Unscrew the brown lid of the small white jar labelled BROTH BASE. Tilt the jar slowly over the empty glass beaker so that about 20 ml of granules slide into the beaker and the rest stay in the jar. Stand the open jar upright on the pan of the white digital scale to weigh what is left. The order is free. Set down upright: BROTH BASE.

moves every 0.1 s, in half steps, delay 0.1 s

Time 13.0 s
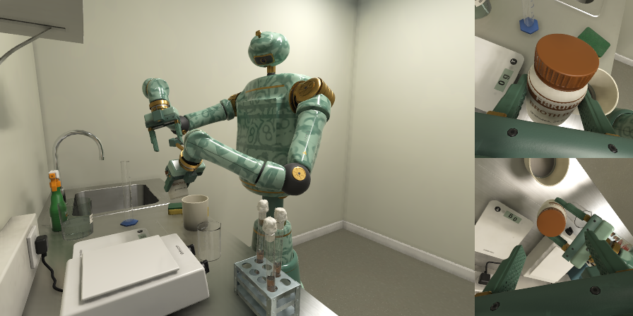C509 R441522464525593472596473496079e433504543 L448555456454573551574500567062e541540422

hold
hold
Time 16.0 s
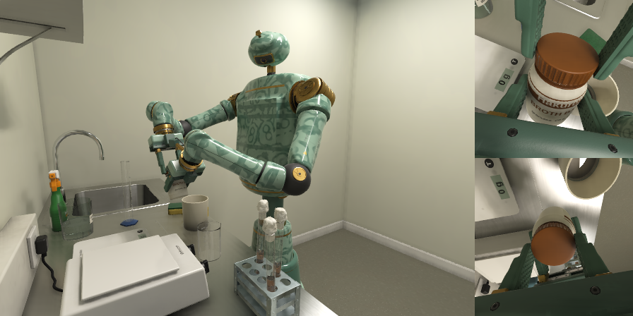C509 R446543458525593472575500566053e435510543 L448555456454573551573499568061e542540422

R500498500475402530500
R500498500475402530500
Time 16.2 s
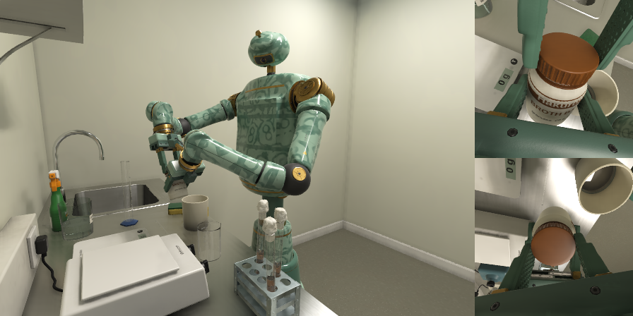C509 R446543458525593472546514588053e434507544 L448555456454573551573499568061e541540422

R498498499474402532500
R498498499474402532500
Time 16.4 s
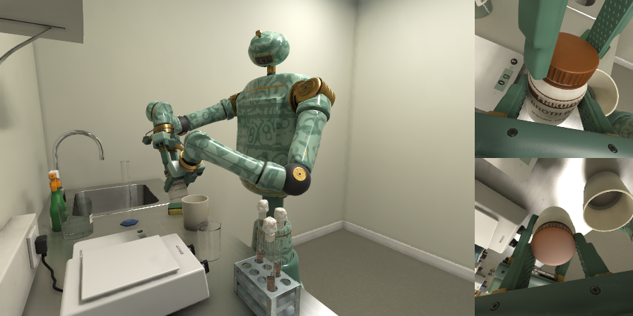C509 R446543458526592472511526596053e432505545 L448555456453572551573499568061e542540422

R498498499475402533500
R498498499475402533500
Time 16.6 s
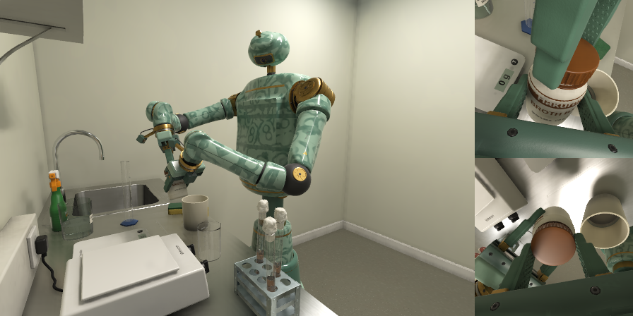C509 R446543458526592471475535590053e431503545 L448555456453572551573499568061e542540422

R498500499475402533500
R498500499474402532500
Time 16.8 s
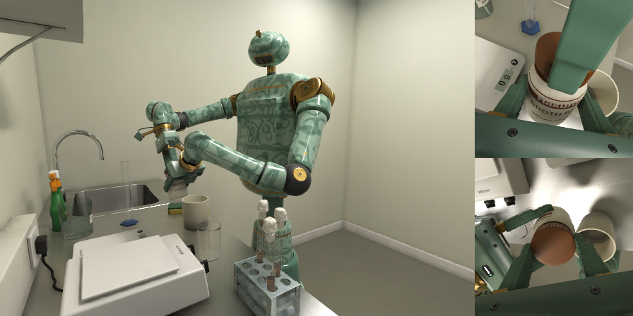C509 R446542458526592472442538572053e431500545 L448555456453572551573499568061e542540422

R498500499474402532500
R499498497474402532500
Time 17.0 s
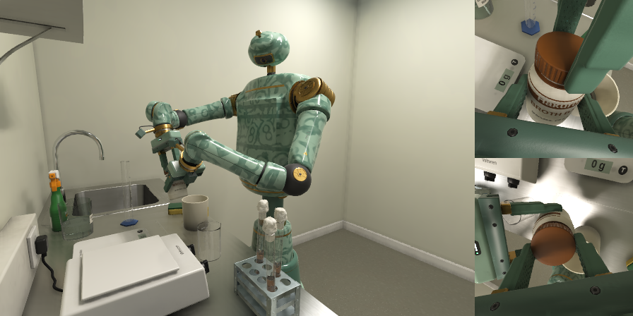C509 R445543458526592472417537542053e430498546 L448555456453572551573499568061e542540422

R499498497473402534500
R499500497473402534500e498486495
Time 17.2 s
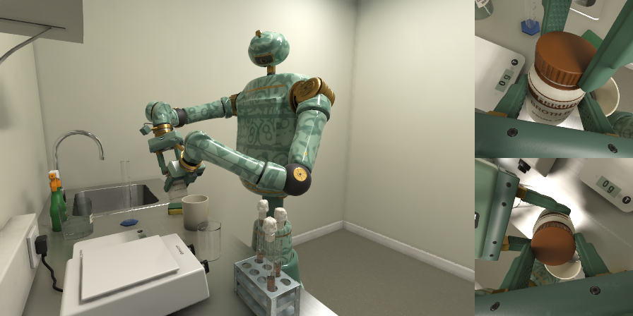C509 R445542458526592472405529507053e429496546 L448555456453572551573500568061e542540422

R499500497473402534500
R499500497473404534500
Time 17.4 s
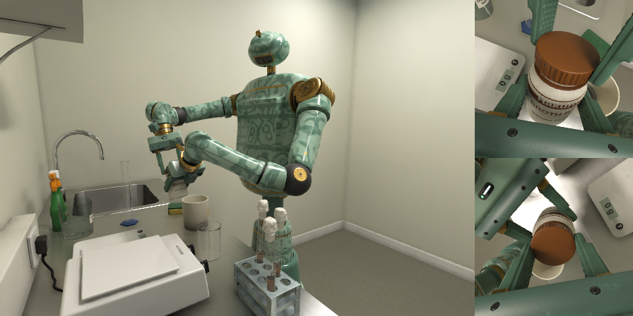C509 R445542458526592472406518470053e429494546 L448555456453572551574500568061e542540422

R502498496473402534500
R502500496471402533500
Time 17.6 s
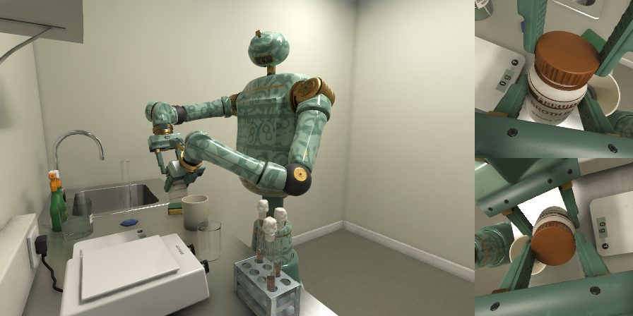C509 R445542458526593473421504438053e429492546 L448556456453572551574501567061e542540422

R502500496472404531500
R502500496472404531500
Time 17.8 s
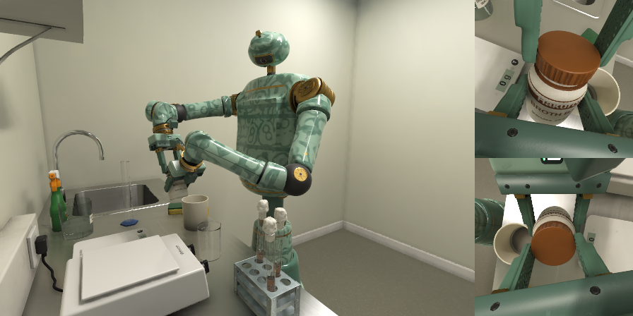C509 R445543458526593473448490415053e428490545 L448556456453572551574501567061e542540422

R502500496471402533500
R502500496472402531500
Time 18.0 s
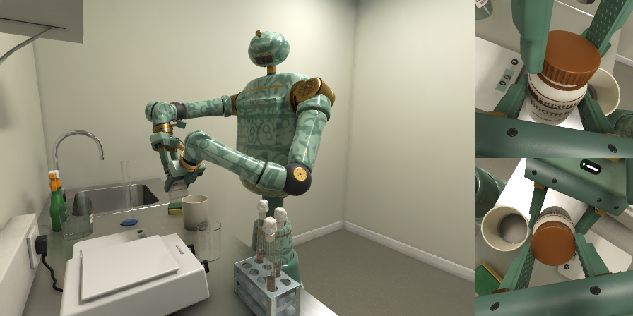C509 R445542458526593473482477404053e428489545 L448556456453573550574501567061e542540422

R502500496470404530500
R503500499475420524500
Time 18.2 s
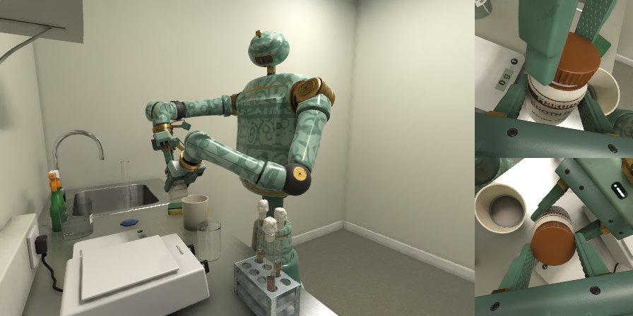C509 R445542458525593473520468407053e428487545 L448556456454573550574500567061e542540422

R503498499482438520500
R499492502490464511500
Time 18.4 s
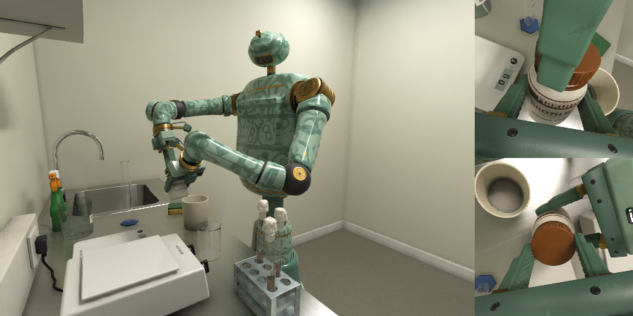C509 R445542458525593472546463419053e428486545 L448556456454573550574500567061e542540422

R498486504496486505500
R498486504
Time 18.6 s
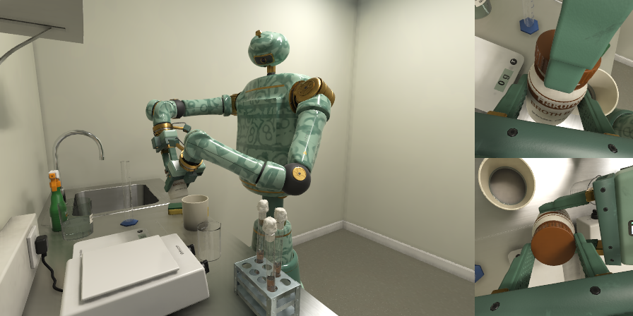C509 R445541458525593472556463426053e428485545 L448556456454573551574500567061e541540422

hold
hold
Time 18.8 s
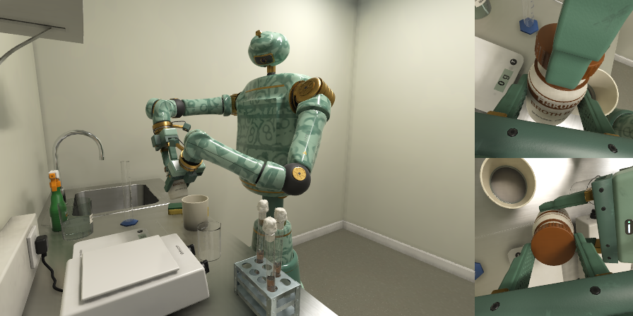C509 R445540459524593472556463426053e428484546 L448555456454573551574500567061e541540422

hold
R494478508
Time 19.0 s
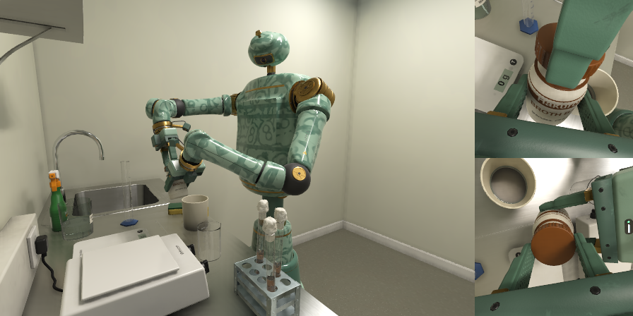C509 R445540459524593472556463426053e428484546 L448555456454573551574500567061e541540422

R483464521502500501500
R466488544507504503500
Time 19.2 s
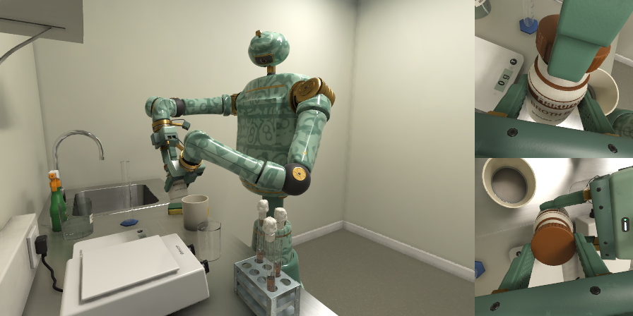C509 R444537460524593472556463426053e427484547 L448556456454573551574500567061e541540422

R452526563512508508500e491506542 L501498498
R443550573515510510500e492516549 L508502484494498504500
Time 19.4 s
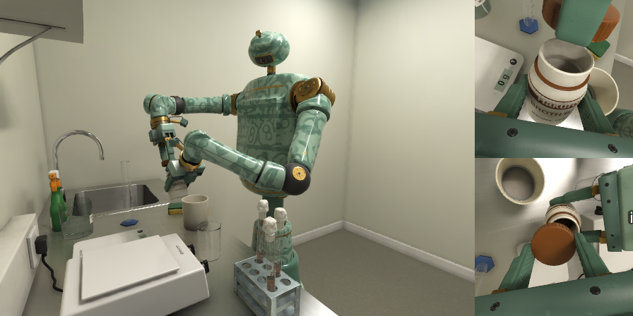C509 R440537465522594474555466424053e427481550 L448556456454573551574500567061e541540422

R442560574515510510500e494512544 L515504469489496510500e534496474
R445562573515510511500 L525508452481496516500
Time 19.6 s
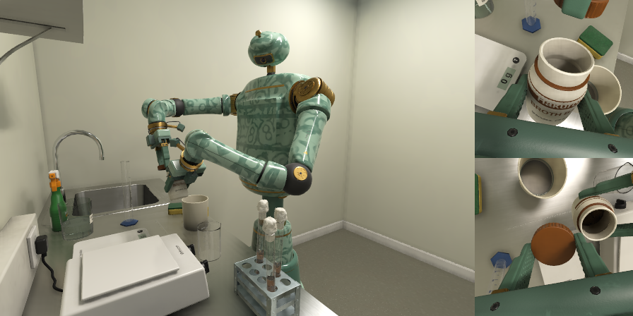C509 R433543473518596479554472420053e426483555 L449556454452574548574504568061e542540422

R448562572516510512500 L532508442477496520500
R446560572516510512500 L532508438474494521500
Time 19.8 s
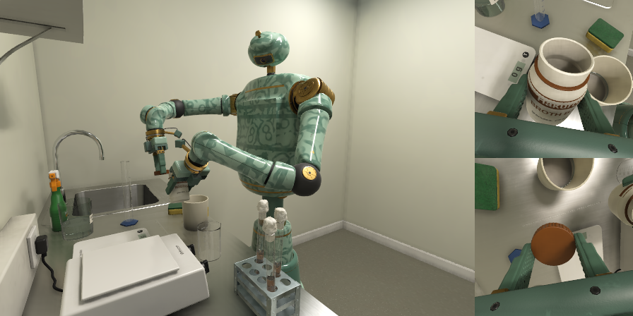C509 R427550480514598483552478417053e425484559 L451557449447574542572513568061e547539418

R447562570515508511500 L532510438474494521500
R447566570515508511500 L533510436474494523500
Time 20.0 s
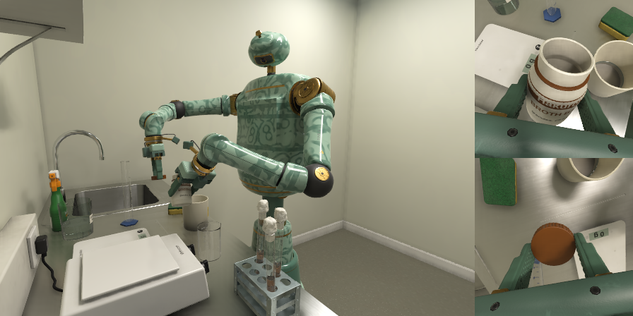C509 R422557488509599488549486414053e425485563 L455558442440573534569525568061e555539416

R449570564514508509500 L533508436474494523500e572506501
R458578555512508508500 L533508436474492521500
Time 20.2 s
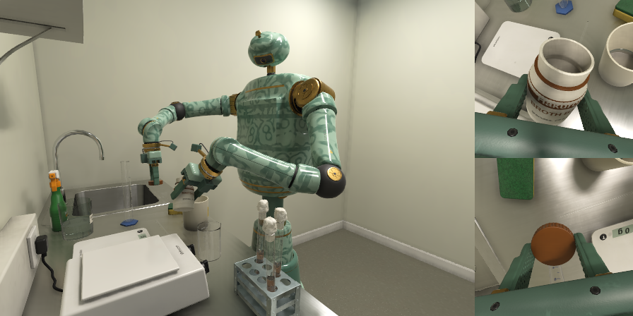C509 R416564495505600493547492412053e425487566 L458559435434570525565537566061e563539415

R465586545509506509500 L533508436474492521500
R477596529505504507500 L531508435474494521500
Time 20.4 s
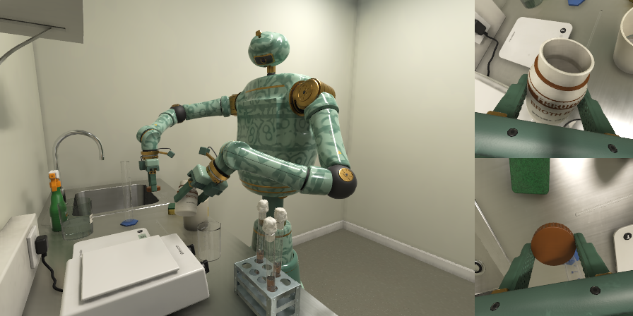C509 R412572500503600497545496411053e425490567 L462560429428567517560548564061e570540416

R489596513503502504500 L533508436474494521500
R498586504 L533508436474492521500
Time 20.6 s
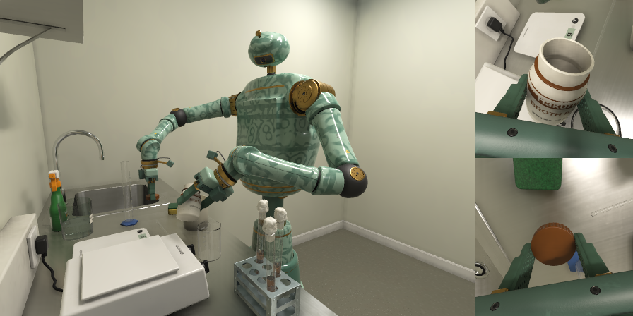C509 R409583503501600499544499410053e426495567 L465561422423563509554558560061e577540416

R502570501 L533506436474492523500e559506530
R503550499 L534504439474494521500e553506532
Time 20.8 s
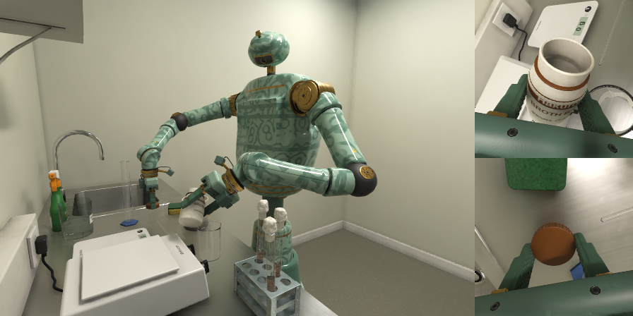C509 R409592503501600500544500410053e427500564 L469562415418557502548568556061e584539417

R500536500 L532506442475494519500e549500528
R501530498 L525504452481494517500e536496517
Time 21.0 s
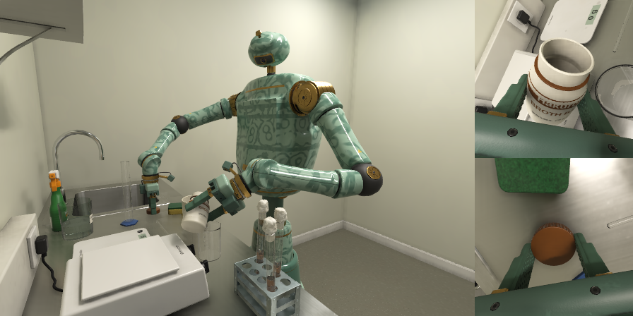C509 R409597503500600500544499410053e429504563 L472562408414550495541576550061e590540421

R500528500 L518504467487496514500
R500518500 L511502481492498507500
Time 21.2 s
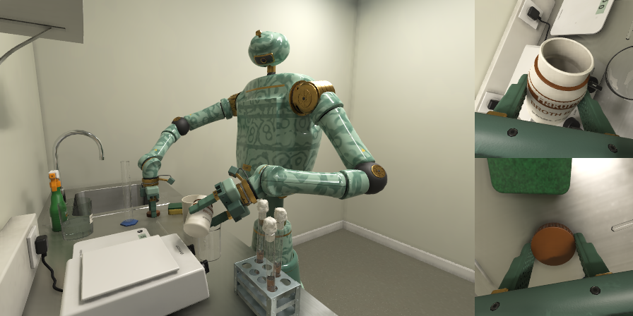C509 R409599503500600500544500410053e429506562 L475563404411544490536582545061e594539423

hold
hold
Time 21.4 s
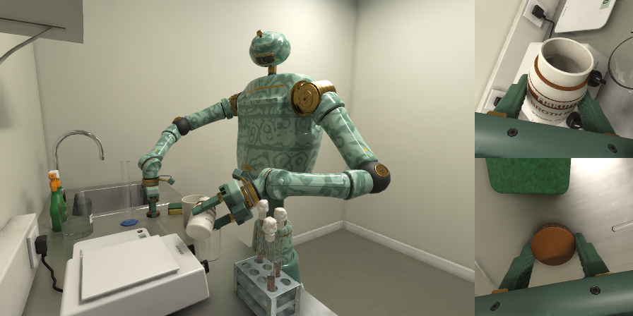C509 R409599503500600501544501410053e430506560 L476563402410542489533583544061e596539423

hold
hold
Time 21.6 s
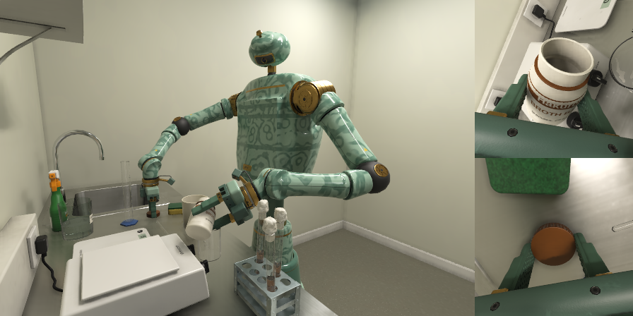C509 R409599503499600501544501410053e430506560 L476563402410542488534583544061e596539423

hold
L493500501
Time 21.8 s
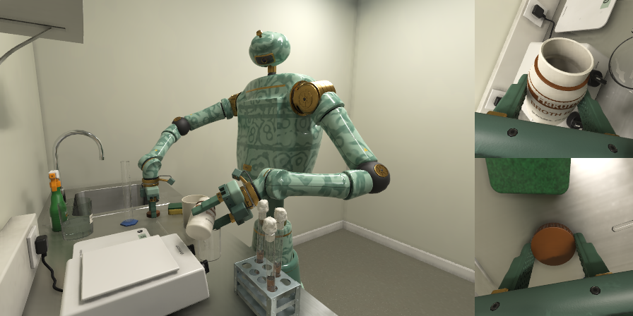C509 R409599503499600501544501410053e430506560 L476563402410542488534583544061e596539423

hold
L494498499
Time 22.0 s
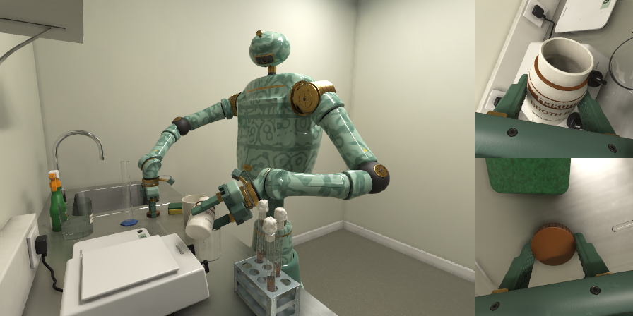C509 R409599503499600501544501410053e430506560 L476563402410542489534583544061e596539423

hold
hold
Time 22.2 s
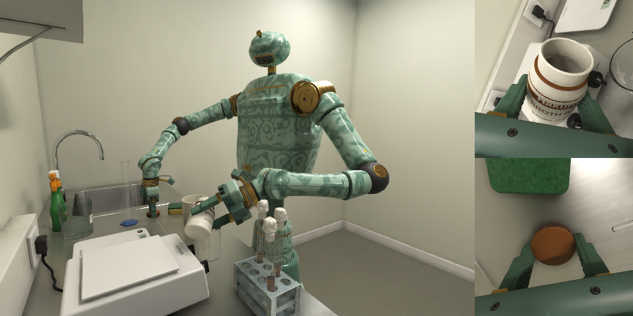C509 R409599503499600501544501410053e430506560 L476563402410542489534583544061e595539423

hold
hold
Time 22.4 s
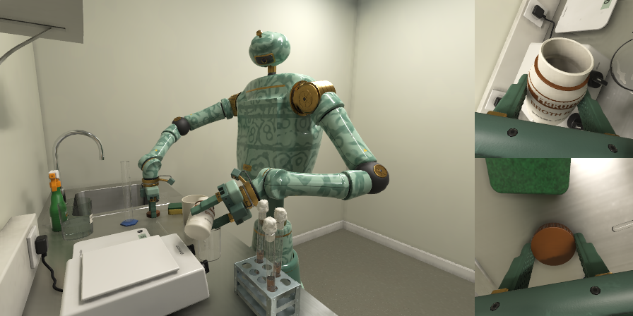C509 R409599503499600501544501410053e430506560 L476563402410542489534583544061e595539423

hold
hold
